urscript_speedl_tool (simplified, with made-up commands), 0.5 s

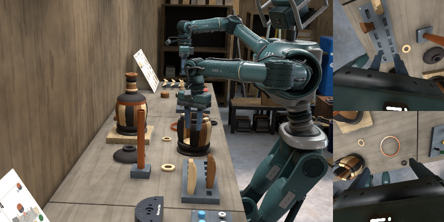R 93 326 1898, 1 100 0, 7 0 100, 110. L 103 421 1298, 0 100 0, -84 0 54, 34. Base. Camera 634, 1 27 96, 100 -2 0

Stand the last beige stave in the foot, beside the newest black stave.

right: speedl(in_tool([0.000, 0.000, 0.000, 0.00, 0.00, 0.00]), a=5)
right: rq_move(0)
left: speedl(in_tool([0.206, -0.090, 0.056, 0.00, 0.00, -0.88]), a=5)
left: rq_move(177)
set_base([0.000, 0.000, 0.000])
